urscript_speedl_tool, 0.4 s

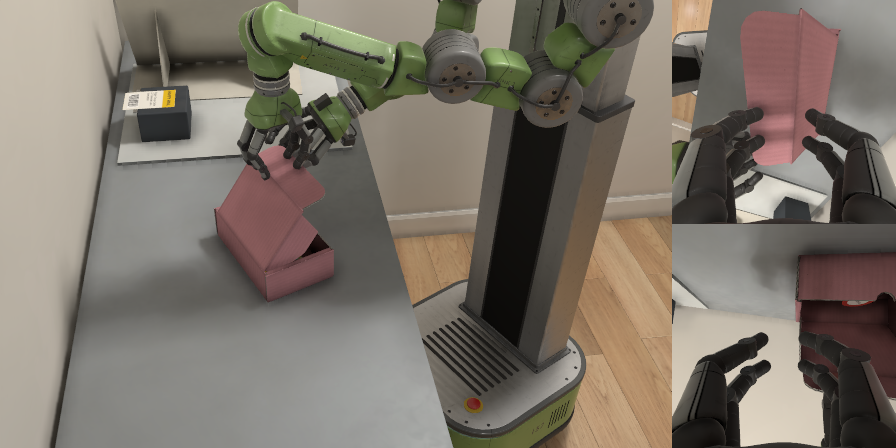R -105 849 1257, -82 46 -34, 42 8 -90, 33, tips 18 -25 147, 18 24 146, -18 24 146, -18 -24 147. L -104 795 1144, 0 100 1, -86 1 -51, 46, tips 18 31 147, 18 -31 147, -18 -31 147, -18 31 147. Base. Camera 987, 0 63 77, 100 0 0

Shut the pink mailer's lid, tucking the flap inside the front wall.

speedl(in_tool([0.005, -0.070, 0.016, -0.09, 1.13, -0.32]), a=5) # right
rq_move(168) # right
set_thumb([0.000, -0.010, -0.001]) # right
set_index([0.000, 0.010, 0.000]) # right
set_middle([0.000, 0.012, -0.001]) # right
set_ring([0.000, -0.010, 0.000]) # right
speedl(in_tool([0.000, 0.001, 0.000, 0.00, 0.00, 0.00]), a=5) # left
rq_move(162) # left
set_thumb([0.000, 0.000, 0.000]) # left
set_index([0.000, 0.000, 0.000]) # left
set_middle([0.000, 0.000, 0.000]) # left
set_ring([0.000, 0.000, 0.000]) # left
set_base([0.000, 0.000, 0.000])
